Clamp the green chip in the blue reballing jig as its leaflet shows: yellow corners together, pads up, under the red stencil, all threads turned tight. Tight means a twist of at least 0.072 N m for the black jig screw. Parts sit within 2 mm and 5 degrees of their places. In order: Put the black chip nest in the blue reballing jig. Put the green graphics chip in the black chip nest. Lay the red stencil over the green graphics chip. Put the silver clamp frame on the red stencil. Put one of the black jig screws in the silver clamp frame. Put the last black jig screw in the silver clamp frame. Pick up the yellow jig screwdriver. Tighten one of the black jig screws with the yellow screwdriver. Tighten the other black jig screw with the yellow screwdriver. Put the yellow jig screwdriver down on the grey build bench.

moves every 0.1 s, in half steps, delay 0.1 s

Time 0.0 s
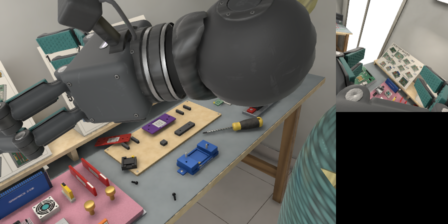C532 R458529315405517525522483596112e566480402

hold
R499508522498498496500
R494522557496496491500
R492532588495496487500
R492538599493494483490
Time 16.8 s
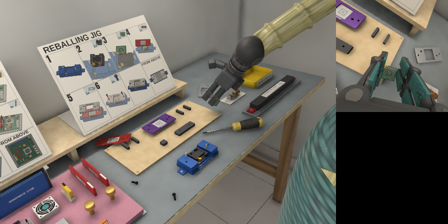C532 R528623470455582536552491585030e658517447

R480492437494460502500
R479492435496460502500
R477494436496462500500
R478496438496462500500
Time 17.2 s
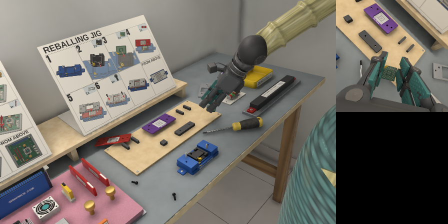C532 R523622457446582519525494597030e660516446

R478498438496462500500
R480498437496462500500
R480498437496462500500
R480498437496462500500
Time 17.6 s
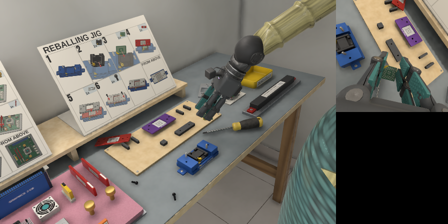C532 R519621443444583501497496600030e658518448

R480498437496460500500
R478500438496460500500
R478502438495462498500
R480502437495462498500
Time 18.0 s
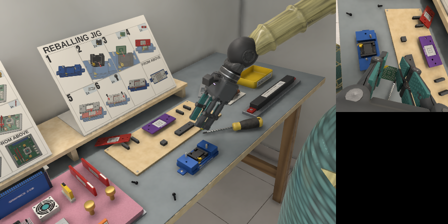C532 R514621429447583483468499595030e654527455

R479504435496462500500
R480506437497462499500
R481512441497462497500
R483514451497468497500
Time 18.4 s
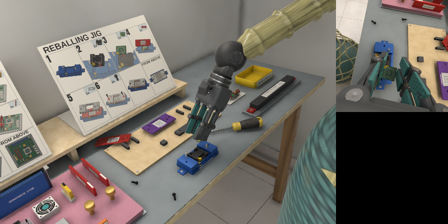C532 R509622415456583467442501582030e645533461

R490510472497480499500
R498504490
hold
hold
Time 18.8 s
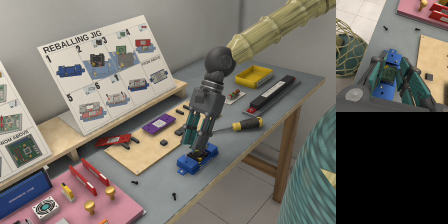C532 R507624408463583459430503571030e638536465

R502514499489498505500
R506526498478498509500
R505524502484498509500
R501514502495500504500
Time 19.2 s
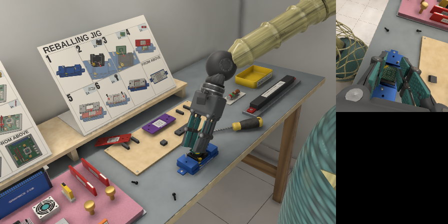C532 R508627408460578452429507570030e641544468

R498506501
R500502504502500499500
R501502502511500500500
R500504496519500498500
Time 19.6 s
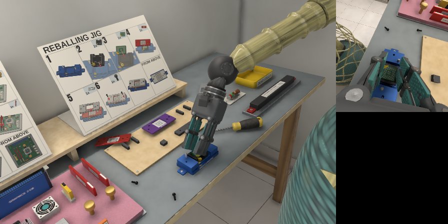C532 R508629409459577451429507570030e642547469

R499506492514500498500
hold
hold
hold
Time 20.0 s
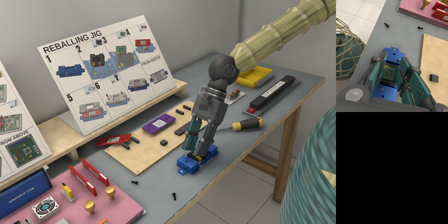C532 R508629408459581458429501570030e639541467

hold
R499502498500500500510
R499502498500500500508
R499502498
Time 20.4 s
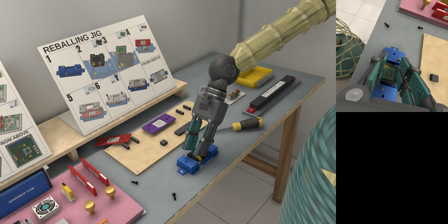C532 R508629408459581458429501570035e639541467

hold
R500492500
R496476502502504499500
R482470510505510496500
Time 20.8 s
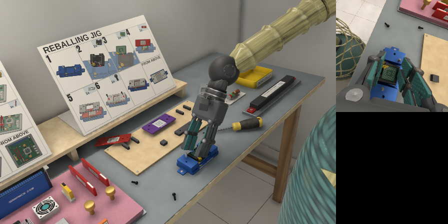C532 R508629408459581458429501570038e639541467

R463474520508520488500e453428477
R448484526508528483508
R443488529510528483500
R444492532510528483516
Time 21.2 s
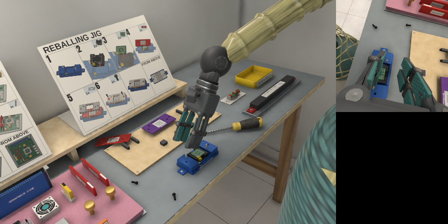C532 R501623412460586467440502580038e630528462

R444496532508530483500
R442498533507530482508
R442498531506528482500
R442500531506528482507e414458462
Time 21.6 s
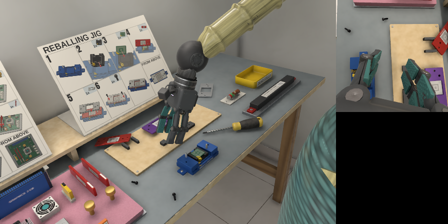C532 R488622420467592481459504591062e612514455

R445502534506530482500e414464461
R444502532503530481500e416476466
R444504532501528482500e417486472
R442508533501528482500
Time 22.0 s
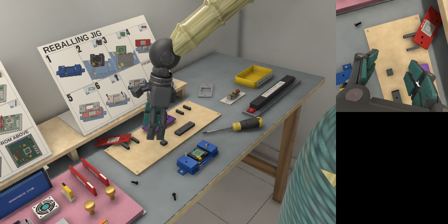C532 R476622427477597489481506598069e593507448

R442510533500528480500
R447516529499528483500
R456522525498526486500
R472520516498518490500
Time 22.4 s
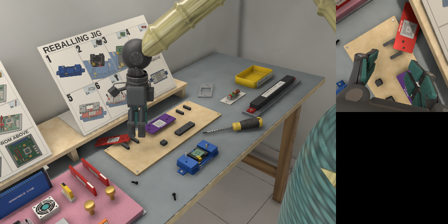C532 R463625435489599492504508600069e574509444

R488510507500508496500
hold
hold
R500500500500500500500
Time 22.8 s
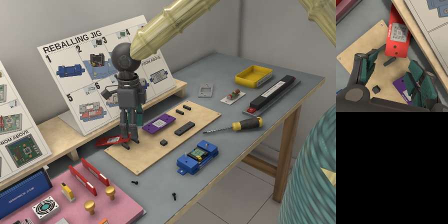C532 R460627437494599492513509599069e568511443

R497508497502506499523
R489518489507518495500
R482526484510524493500
R481528482510522493500e443482448
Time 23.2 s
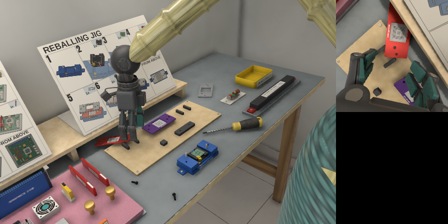C532 R459630436495600495520506598087e565510440

R489528489507516497500e458490462
R496526495504508498500
R501520497
R500512500
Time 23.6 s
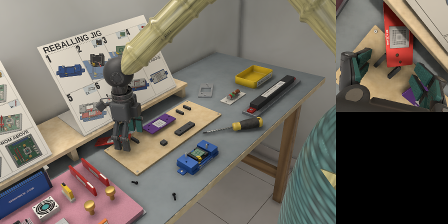C532 R456636434498600501532500595092e555508433

R500504496
R499498487
R498498481
R500498478
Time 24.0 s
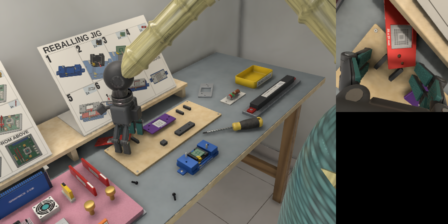C532 R456637432498600501532500595092e554509432

R499488483500500500493
R499472494500498500500
R502466506495492504485
R504472516488484507500
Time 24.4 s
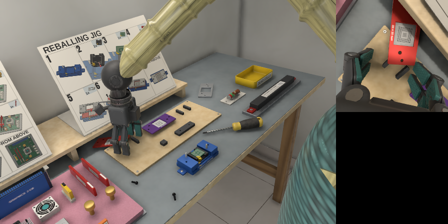C532 R456634429498600501531500595085e555507431

R506480524483480507491
R507484525482478508500
R503486518485482506500
hold
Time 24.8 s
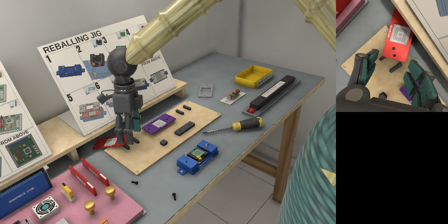C532 R457629434493599489517512598068e566513443

R500500500498498501500
hold
hold
hold
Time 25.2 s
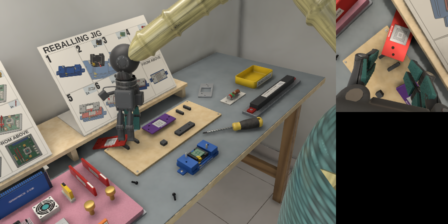C532 R457628434492599486513515598068e568515446

R495500493514502498500
R491502489526504495497e455448434
R490512487523502497497e452458438
R492524492514502498500e461482460
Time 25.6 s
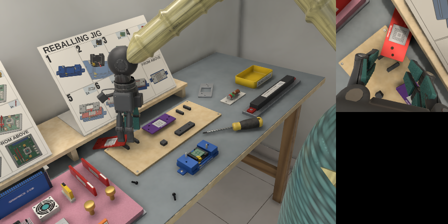C532 R456629434493600495514506599068e564510439

R498522501508502499500
R500510500
hold
hold
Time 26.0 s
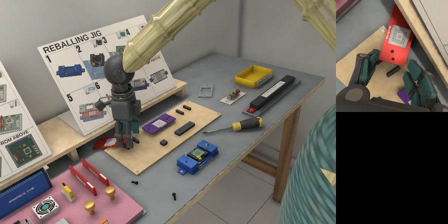C532 R455633433494600502515499599065e558507434

R500500500500500500496
hold
R499498498500500500483
hold
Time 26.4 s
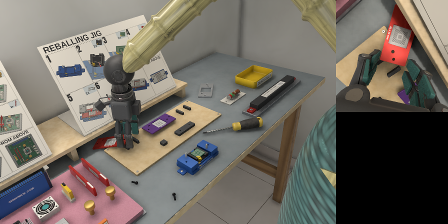C532 R455633433494600502515498599061e558507434

R500500500
hold
R504494498500498500500
R513482495500494500500
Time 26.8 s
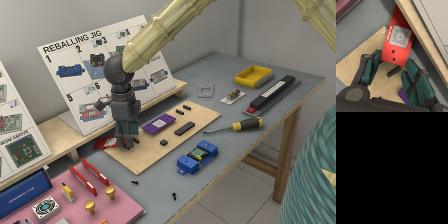C532 R455632433494600502515499599055e558507434

R531474491500486504500
R555478487501474506500
R573484487501468506500
R576488489498468505500
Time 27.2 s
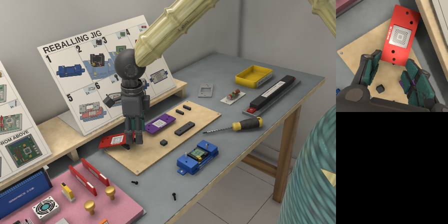C532 R464628430491600502500498600055e567504436

R574488490498466505500
R574490490498466505500e587502530
R571492489496466506500e587506530
R571492489496466506500e588514534
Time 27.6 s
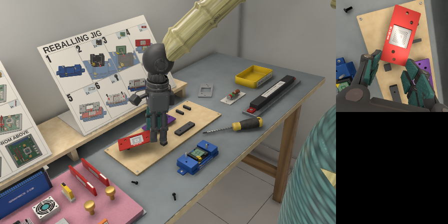C532 R481626428486599498475499597055e587503443

R570494492496468506500
R569496493498468505500
R568498491497466503500
R568500491495466504500
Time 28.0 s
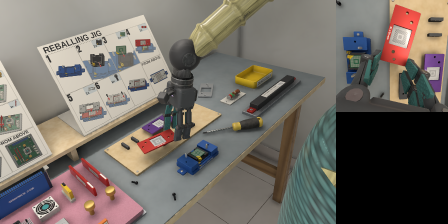C532 R497625426483598492451499587055e607507450

R563506490495468504500
R555512492495470504500
R536512493496478502500
R514506498
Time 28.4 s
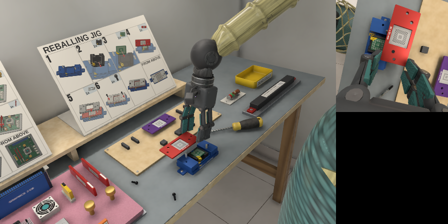C532 R510626424482597484431499573055e624516456

hold
R499500498
hold
R512500497
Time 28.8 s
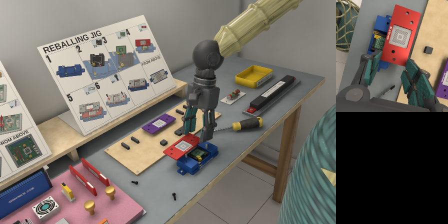C532 R511627424483597484430500571055e626518457

R529500492
R540500487499502503500
R545498488
R535502490
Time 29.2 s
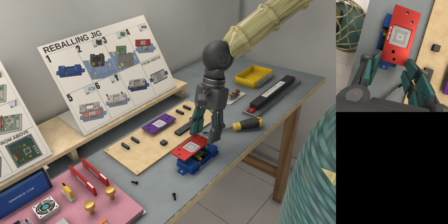C532 R518627422482597483431499572055e632518456

R516506496
R502506499
R499506498
R499504498
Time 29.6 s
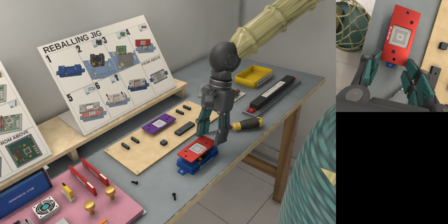C532 R521628421482597483431500572055e637519456

hold
hold
hold
R500506500
R500512500
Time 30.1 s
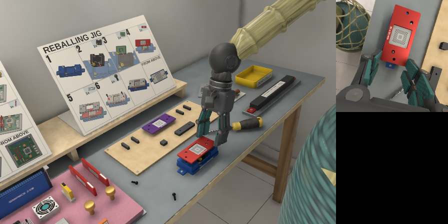C532 R521629421482597483431499572055e636519456

R500516500e491498499
R500514500
hold
hold
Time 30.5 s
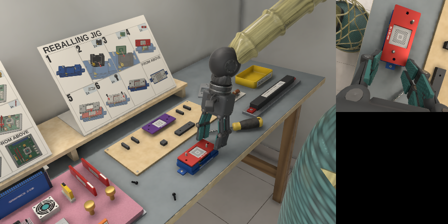C532 R521632421482597483431500572055e635519456

hold
R499500498
hold
hold
R500500500500500500511
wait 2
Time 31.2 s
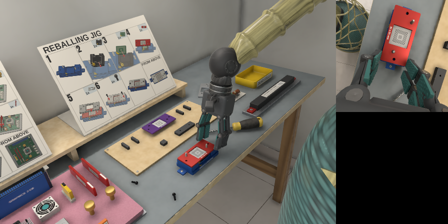C532 R521632421482597483431499572062e634519456

hold
R499490503
R501474506500498500500
R502468530499494503500
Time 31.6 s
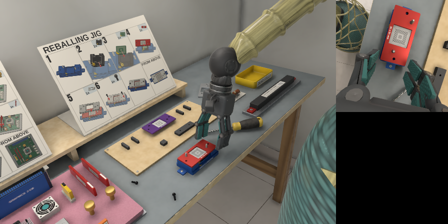C532 R521631421482597483431500572067e635519456

R505472568497488503500
R508480595496482502500
R507486603496480502500
R507492603497480503503
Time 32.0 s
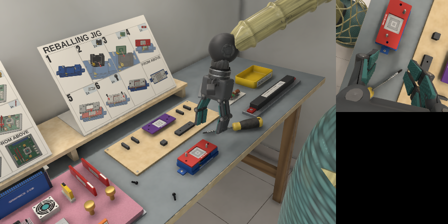C532 R522625435482596480425499566067e644526458

R506496606497482503500
R509498607496482502500
R508500605496480502500
R505500604496480502504
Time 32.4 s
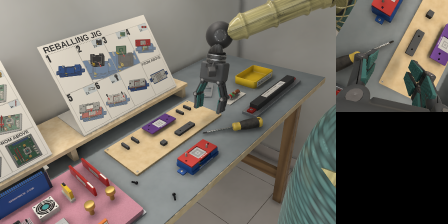C532 R524624458483595474416500554070e650536462

R505500604496482502500
R506504606498482501500
R508504605498480501500
R505506604496480502500
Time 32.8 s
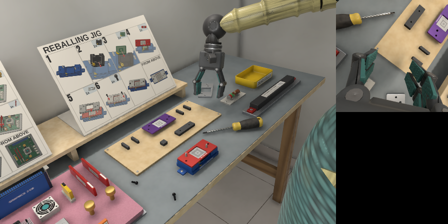C532 R526624482486594468408500540074e647543466

R505510604496482502500
R505514594498484501500
R503518575498486501500
R503516547500490500500
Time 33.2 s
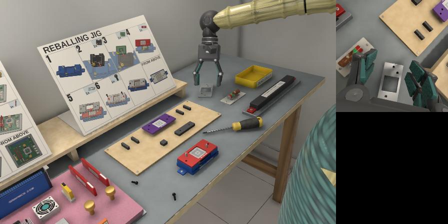C532 R528626505490592462404500527074e638549470

R500508520
hold
hold
hold
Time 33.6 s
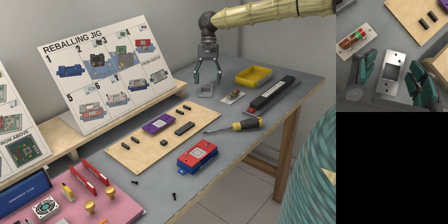C532 R529628511491592461402500522074e635551471

hold
R491514499500498500496
R487530499
R489536500e486508504
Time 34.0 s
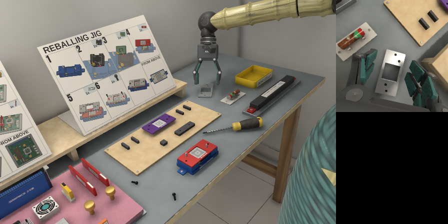C532 R528629511492592462402500522072e634552472

R496528500e492502501
R499514498e498502501
R499506498
hold
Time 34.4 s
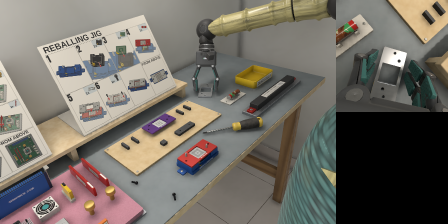C532 R527635511492592461402500521070e632553472

hold
R499500498500500500492
hold
hold
